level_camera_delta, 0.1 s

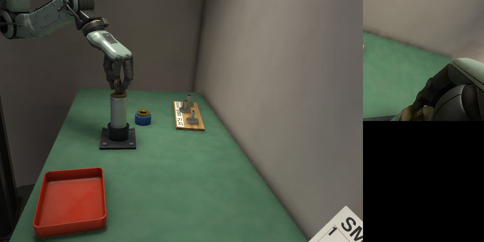R -173 274 841, 2 100 -1, 90 -3 -44, 12, tips 19 39 149, 31 70 150, 8 71 149, -13 50 69. Camera 1245, 4 41 91, 99 -10 0

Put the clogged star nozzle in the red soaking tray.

R501486500500500500488t502520493i497488496m500492496r500501499
